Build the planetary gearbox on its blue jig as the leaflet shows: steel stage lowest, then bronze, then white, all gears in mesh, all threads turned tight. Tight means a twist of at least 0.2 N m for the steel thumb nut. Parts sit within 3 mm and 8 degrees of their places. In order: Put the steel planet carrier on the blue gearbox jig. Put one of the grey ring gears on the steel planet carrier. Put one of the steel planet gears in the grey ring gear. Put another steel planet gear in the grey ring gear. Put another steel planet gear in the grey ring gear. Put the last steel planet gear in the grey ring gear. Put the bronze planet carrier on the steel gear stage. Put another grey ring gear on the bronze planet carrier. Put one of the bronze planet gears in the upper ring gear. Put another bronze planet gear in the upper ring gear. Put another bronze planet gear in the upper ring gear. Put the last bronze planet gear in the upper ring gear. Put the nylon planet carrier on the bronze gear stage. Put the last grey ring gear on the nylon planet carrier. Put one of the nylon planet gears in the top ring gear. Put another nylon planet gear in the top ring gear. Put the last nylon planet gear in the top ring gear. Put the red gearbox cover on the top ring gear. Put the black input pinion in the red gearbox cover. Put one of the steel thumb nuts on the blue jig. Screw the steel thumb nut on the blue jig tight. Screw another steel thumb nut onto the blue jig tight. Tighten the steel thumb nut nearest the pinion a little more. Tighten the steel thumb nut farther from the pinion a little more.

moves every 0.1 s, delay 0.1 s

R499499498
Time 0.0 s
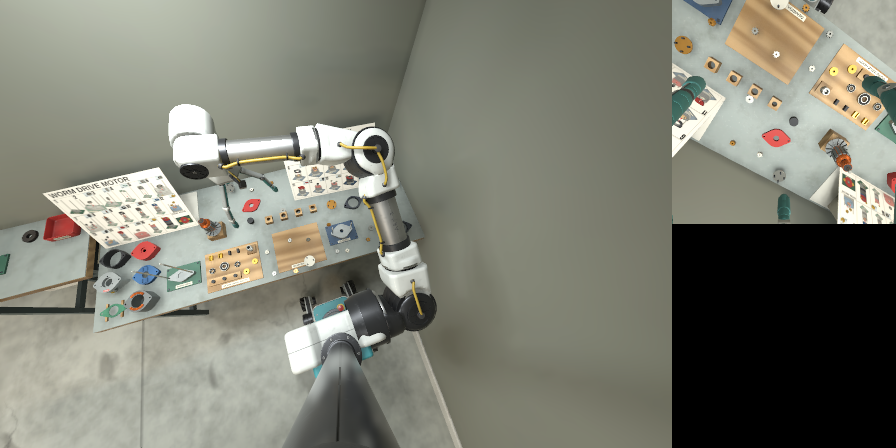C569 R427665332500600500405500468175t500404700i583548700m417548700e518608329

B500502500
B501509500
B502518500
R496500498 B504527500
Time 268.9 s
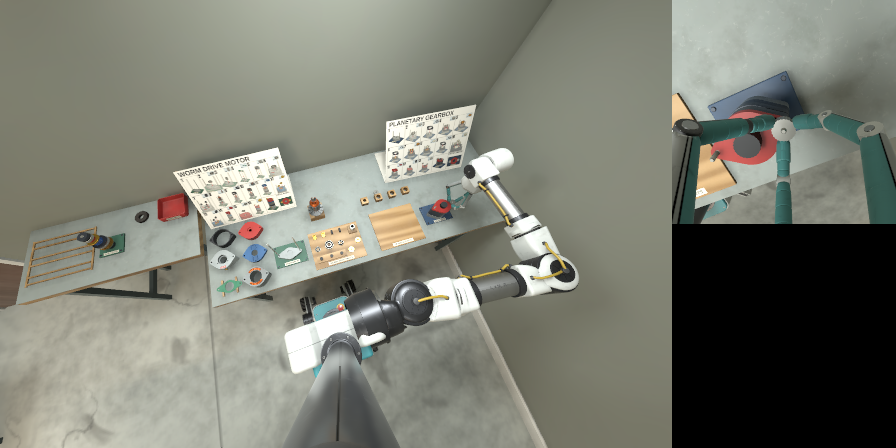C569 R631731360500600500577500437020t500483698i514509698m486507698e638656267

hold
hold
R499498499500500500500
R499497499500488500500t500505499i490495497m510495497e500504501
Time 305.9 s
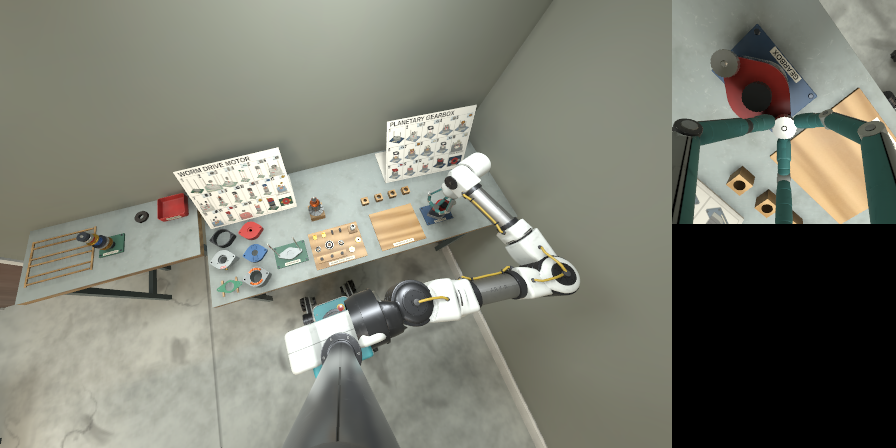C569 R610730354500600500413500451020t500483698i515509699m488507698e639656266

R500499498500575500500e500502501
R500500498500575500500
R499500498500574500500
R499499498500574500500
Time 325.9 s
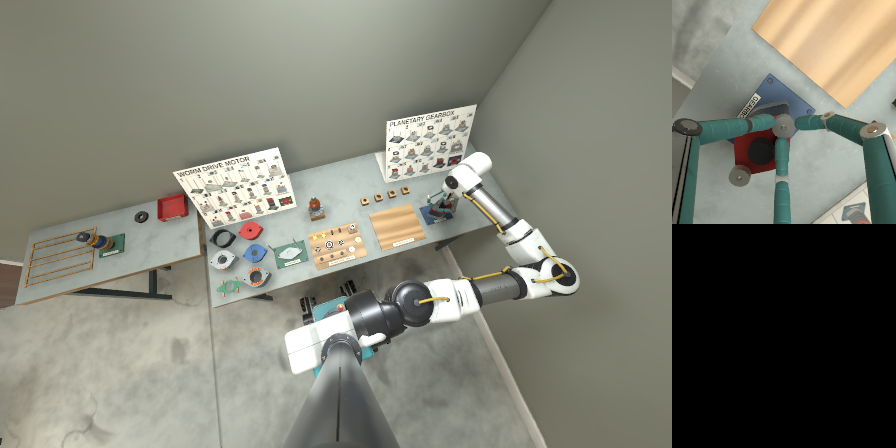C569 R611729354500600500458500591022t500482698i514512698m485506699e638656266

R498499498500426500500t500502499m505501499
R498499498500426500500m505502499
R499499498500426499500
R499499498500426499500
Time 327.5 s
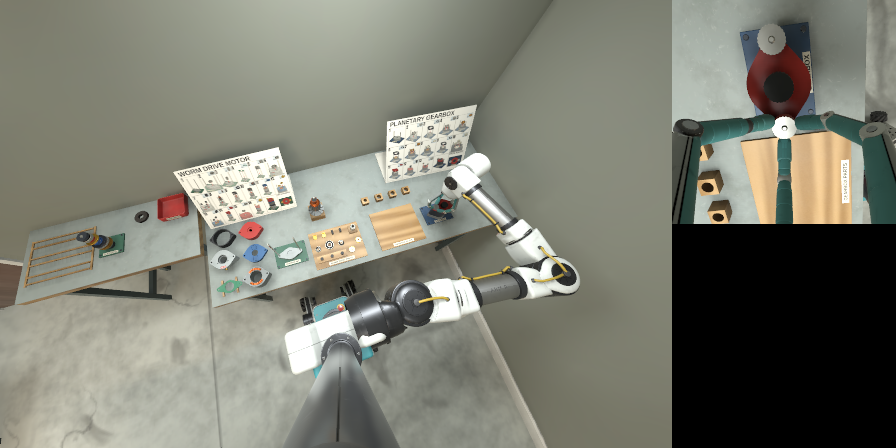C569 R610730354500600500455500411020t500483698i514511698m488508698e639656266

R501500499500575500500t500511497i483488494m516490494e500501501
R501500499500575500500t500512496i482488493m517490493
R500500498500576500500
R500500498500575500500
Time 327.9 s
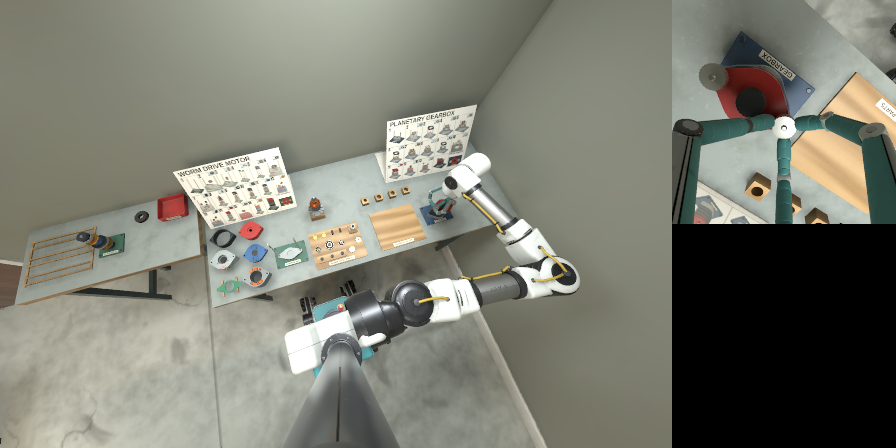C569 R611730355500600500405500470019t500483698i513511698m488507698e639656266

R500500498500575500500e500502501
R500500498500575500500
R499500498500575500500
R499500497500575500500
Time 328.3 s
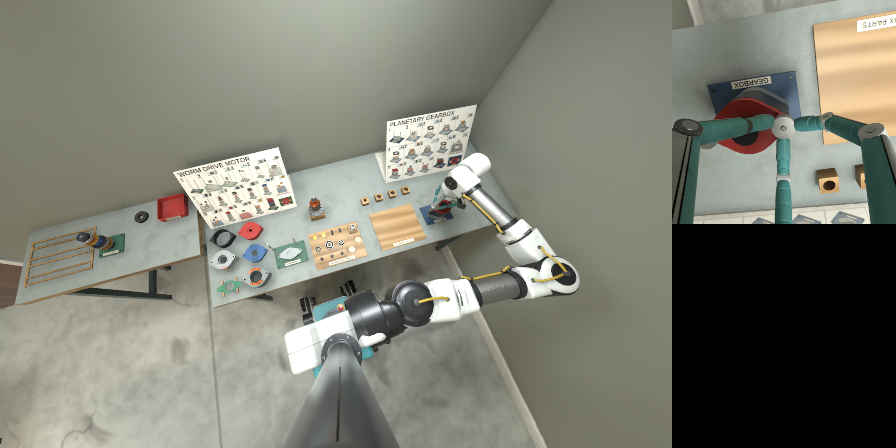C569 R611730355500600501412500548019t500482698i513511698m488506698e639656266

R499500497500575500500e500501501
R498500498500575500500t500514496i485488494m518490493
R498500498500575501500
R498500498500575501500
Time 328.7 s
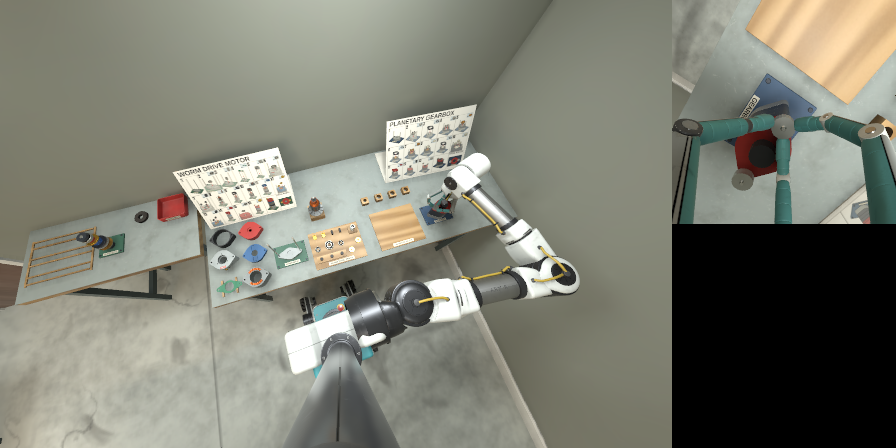C569 R611730354501600500474500596019t500482698i512511698m487506698e638656266

R497500498500575501500e500501501
R497500499500575500500
R497500499500575500500
R497500499500575500500i485486494m519490493e500502501
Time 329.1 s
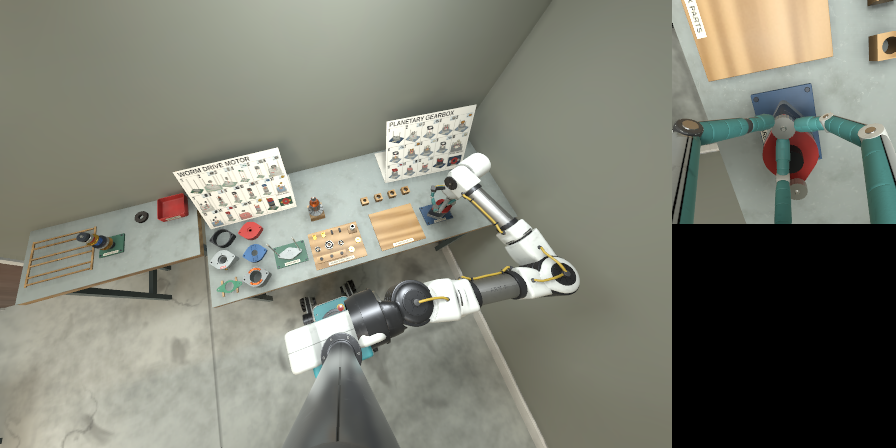C569 R611730354500600500551500586019t500482698i512511698m487506698e638656266

R497500500501575500500
R497500500501575500500
R497500500501575500500
R497500501501572501500e500501501
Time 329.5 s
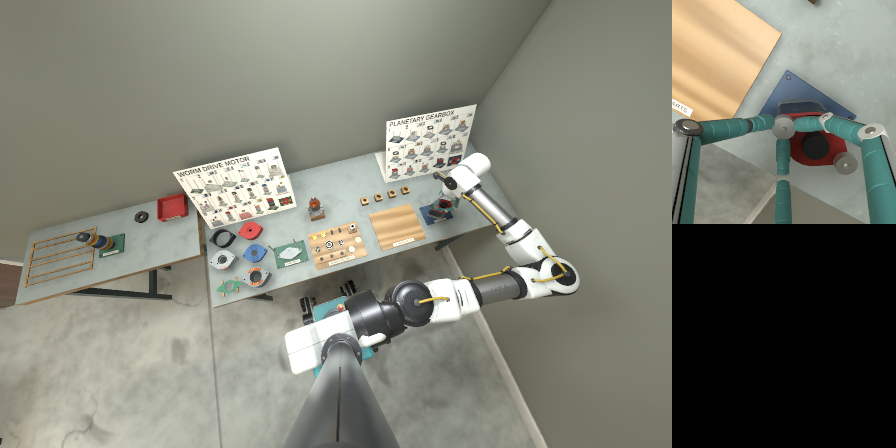C569 R611730354501600500597499523019t500483698i512511698m487506699e638656266

R497500501501553501500
hold
hold
R498500502500505500500
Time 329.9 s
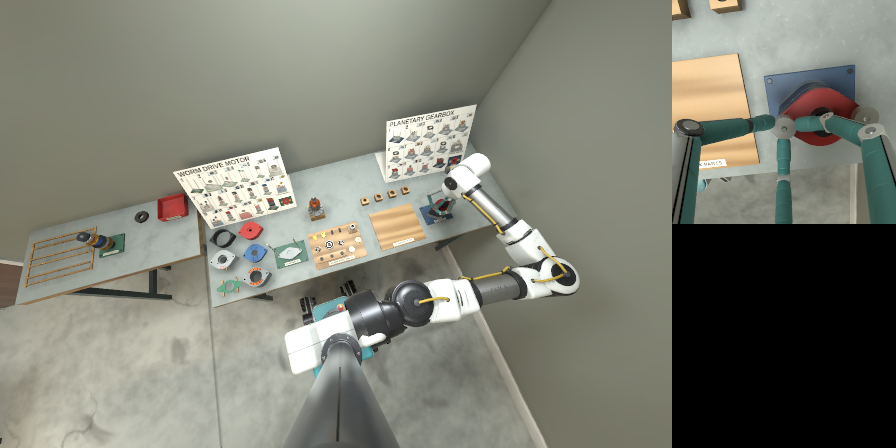C569 R610730354500600500592500462019t500483698i513512698m487507699e638657266

hold
hold
Rt500512496i484485493m519489492
R499499501501490500500t500506498i492492497m510494496
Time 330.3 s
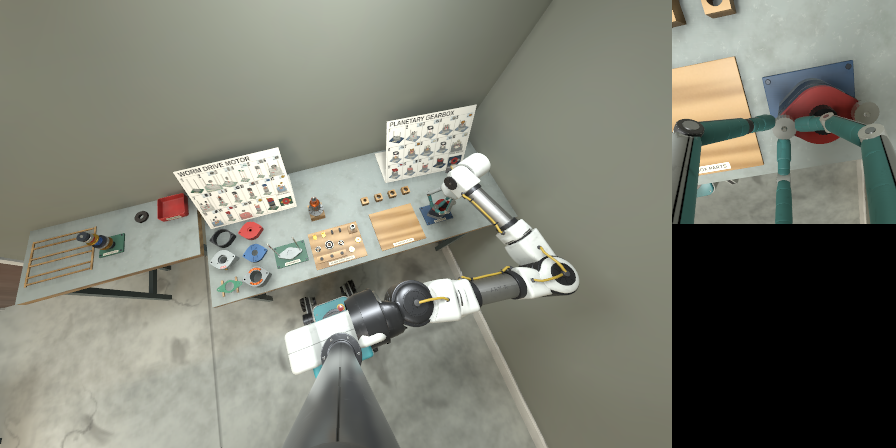C569 R610730354500600499591500458019t500483698i513512698m487507699e638657267

R499498501501469500500t500501500i500500501m500500501
R499498501501449500500t500499500i501500500m499501500
R499497501500436500500t500499500i502500500e500502502
R499496500500431500500t500499500
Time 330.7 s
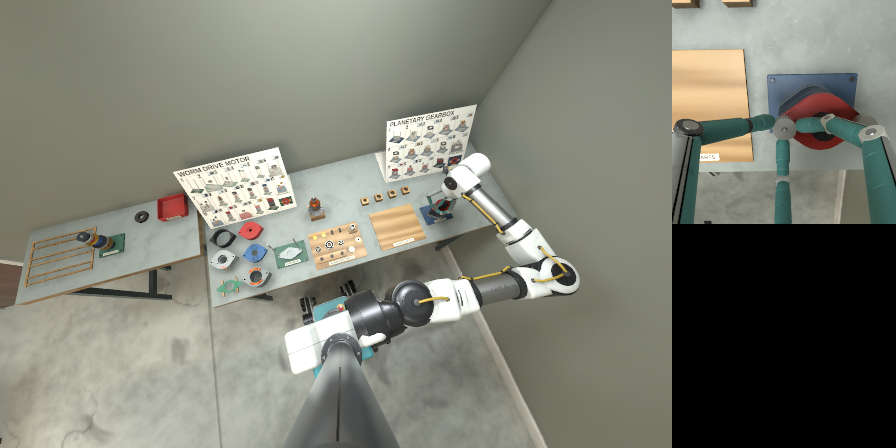C569 R611730354500600500598500482023t500483698i513514699m484508700e639656266

R499495500500429500500
R499496499500429500500
R499497499500428500500m504500499e500501501
R499498499500428500500
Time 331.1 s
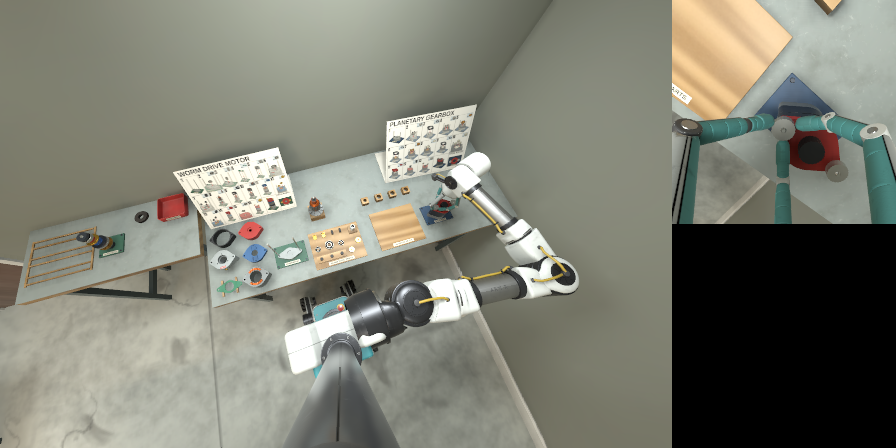C569 R610729354500600500584500555025t500481698i514513699m483508700e638656266

R499499499500428500500m504499499
R499499499500429500500m505499499
R499499499500429500500e500500501
R499498499500429500500t500501500
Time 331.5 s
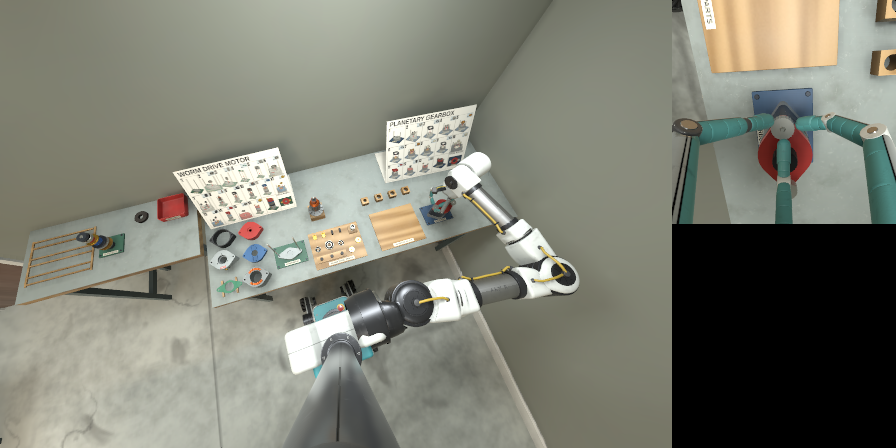C569 R610729354500600500521500598024t500481698i514513699m484509699e638656266

R499498499500428500500m505499499
R499499499500428500500e500501501
R499499498500428500500
R499499498500429500500t500502499
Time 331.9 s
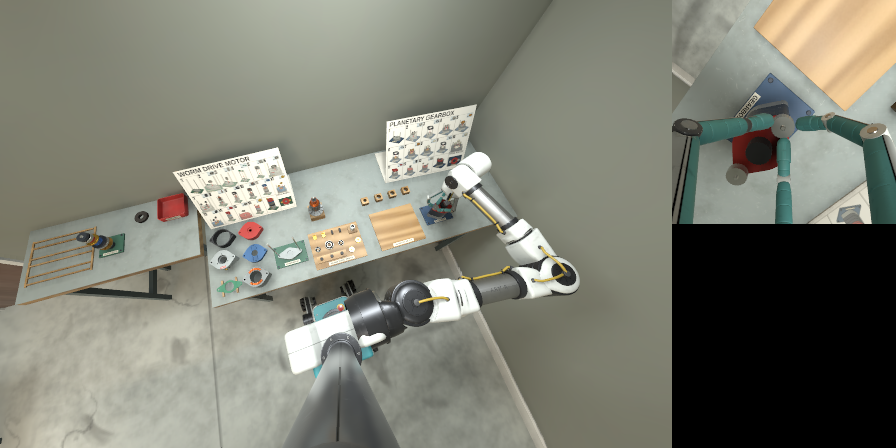C569 R610729354500600500455500589023t500481698i514513699m486508699e638656266

R499499498500429500500
R499499499500429500500m503500499e500502502
R498500499500428500500
R499500499500428499500
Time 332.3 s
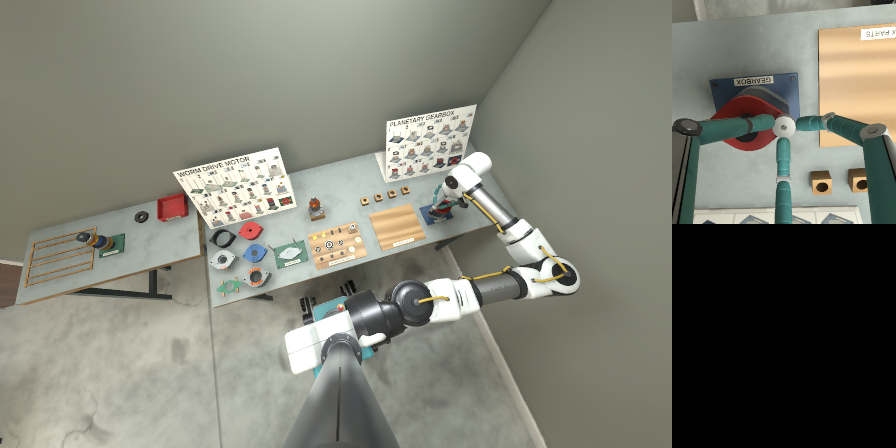C569 R610729354500600500403500522022t500482698i514513699m486508699e638656266

R499501498500428499500
R499502498500429500500t500496502i499494501m499501501e500501501
R499502498500429500500t500499501i499494499m503499499
R500502499500453500500t500507498i491491496m512494496
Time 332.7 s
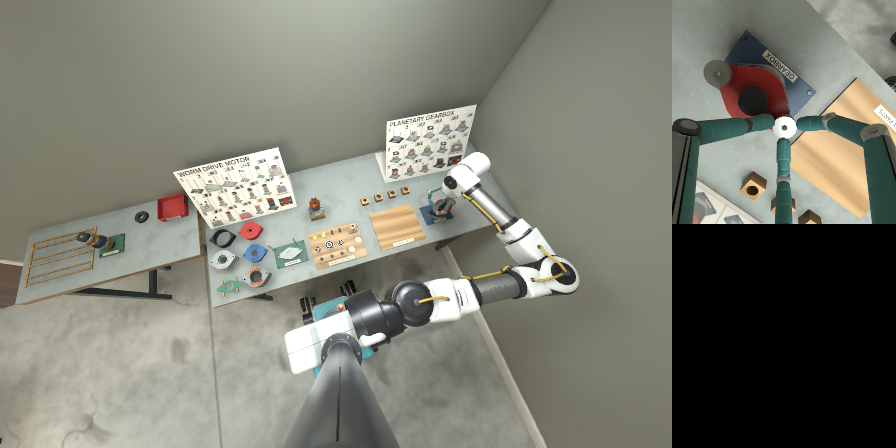C569 R610730354500600500415500447023t500481698i514513699m486508699e638656266

R500500499501495500500t500514495i483487492m519489492
R501499499501536500500t500514495i482486492m519489492
R501499499501561500500t500512496e500501500
R501499499500572500500
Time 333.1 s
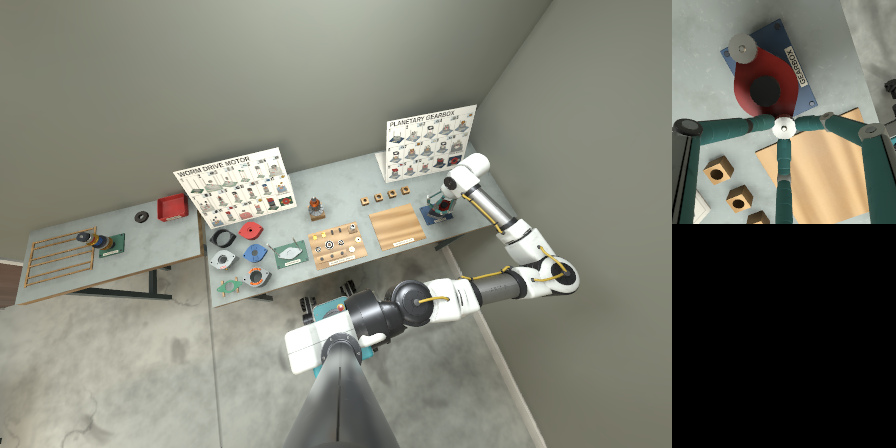C569 R610730354500600500431500428019t500483698i513511698m488507698e639656266

R501499499500576500500
R500499499500577500500e500501501
R500499498500577500500
R500499498500577500500
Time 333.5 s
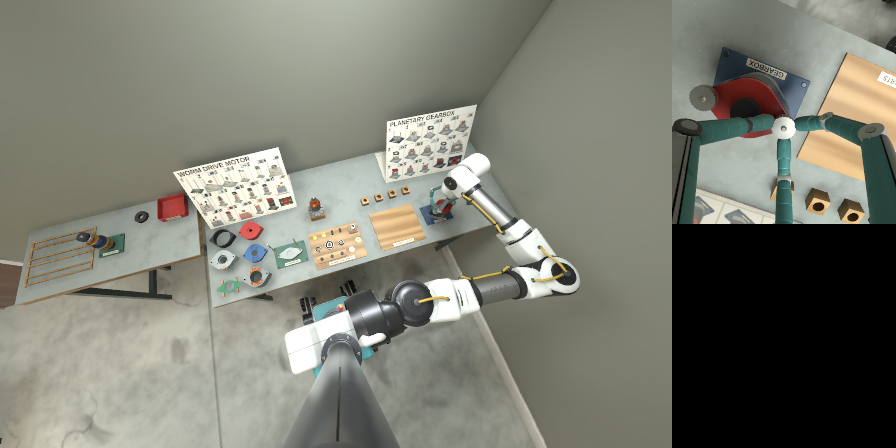C569 R610730354500600500400500498019t500482698i513511698m488507698e639656266

R500499498500577500500e500501501
R499498497500576500500
R499498497500576500500
R499499497500576500500e500501501
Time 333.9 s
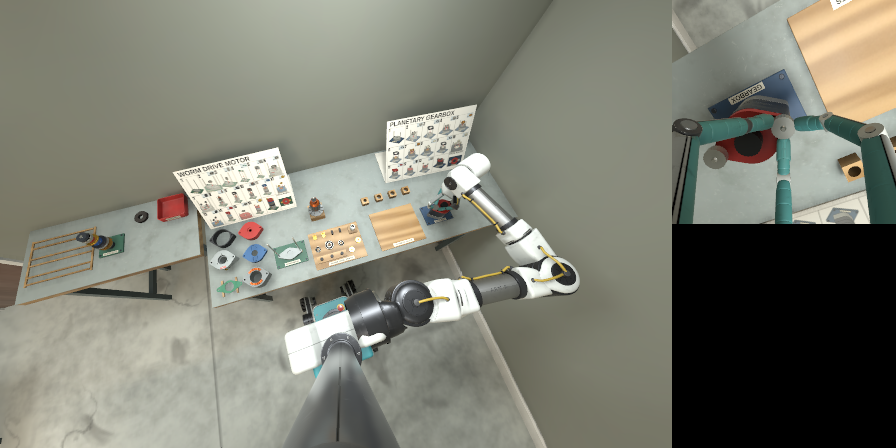C569 R611730354500600500431500572019t500482698i512510698m488506698e639656266

R498499497500576501500t500513496i484487493
R498498498500577501500
R497498498500577501500e500502501
R497498498500576500500
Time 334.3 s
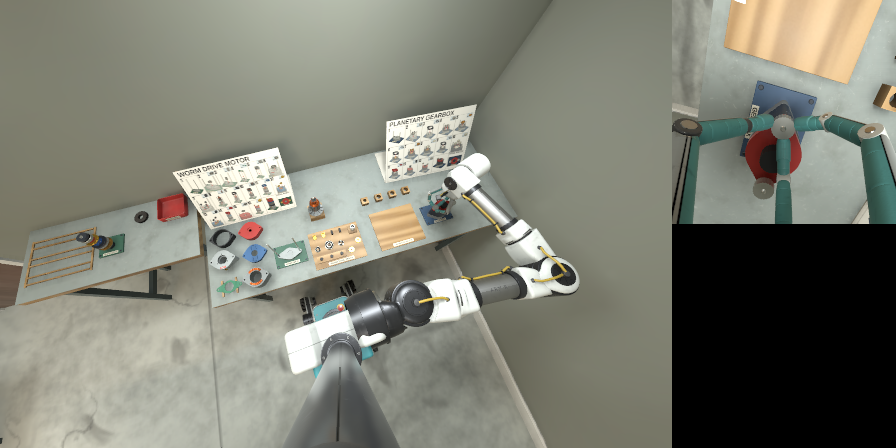C569 R611730354500600500506500600019t500482698i512511698m488507698e638656266

R496498499500576500500
R496498499500576500500
R496498499501576500500e500501501
R496498500501564500500e500502501
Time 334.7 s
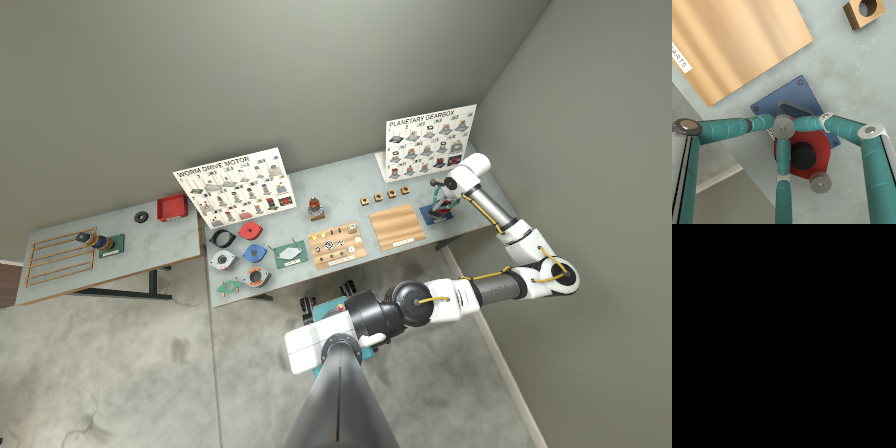C569 R610730354500600500578500563019t500482698i512511698m488507698e638656266

R497498500501542500500
hold
R497498501
hold
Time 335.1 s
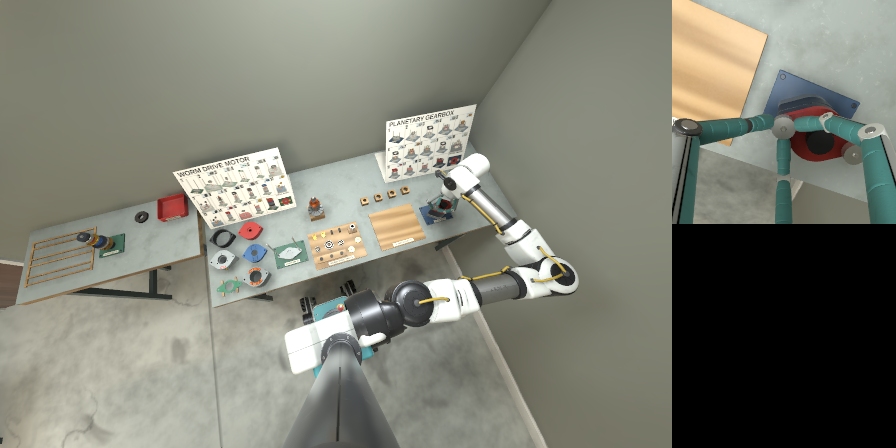C569 R610731354501600500599499512019t500482698i512511698m488507698e638657266

hold
R497497501501479501500t500509497i489490495m514492494
R497496501500457501500t500503499i496496498m505497498
R497495501500439501500t500499500i501500500m500501500
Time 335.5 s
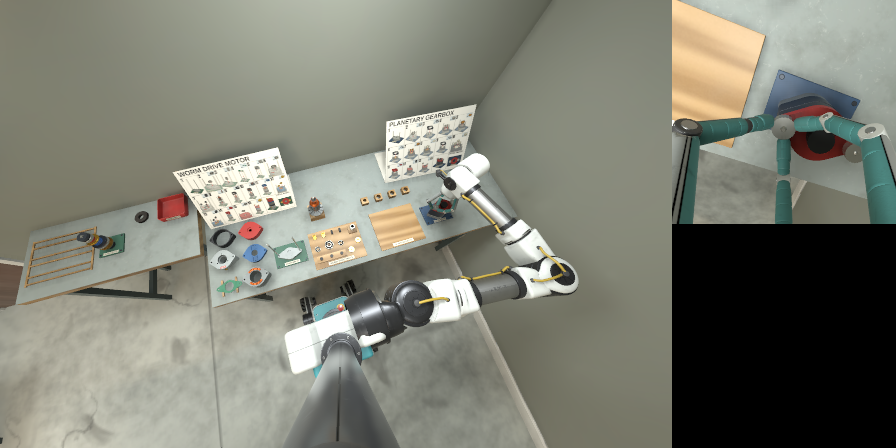C569 R610731354501600500599499514019t500482698i512511698m487507698e638657266

R497495501500431500500e500501502
R497495500501429500500m502500500e500503500
R498495499501428500500
R499497499500428500500m505500499
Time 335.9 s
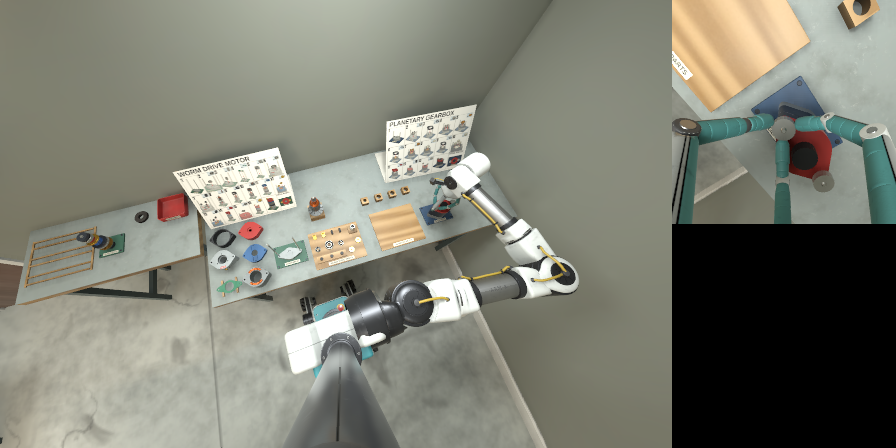C569 R610730354500600500568500574024t500481698i513512698m483507699e638657266

R499497499500428500500t500502500m505499498
R499498499500429500500m506499498
R499499499500429500500t500502500e500501501
R499499499500429500500m505500499
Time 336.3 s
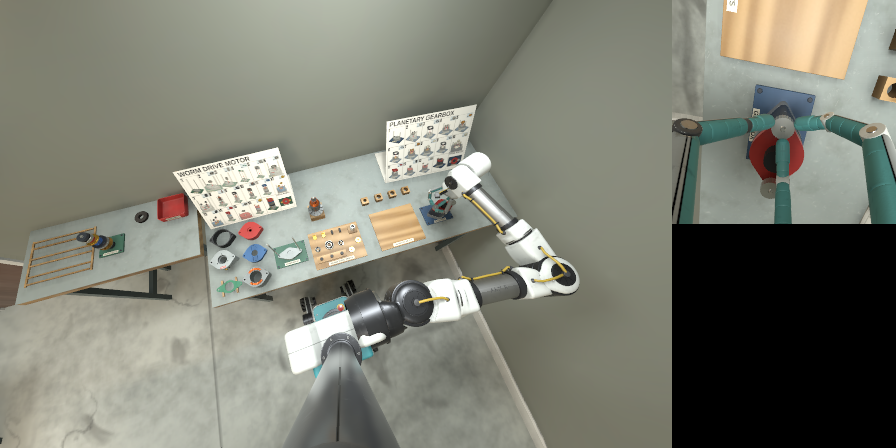C569 R610729354500600500496500600022t500482698i513512698m485507698e638656266

R499499499500429500500m505500499
R499499499500428500500
R499499499500428500500t500502500m505500499e500503502
R499499499500428499500
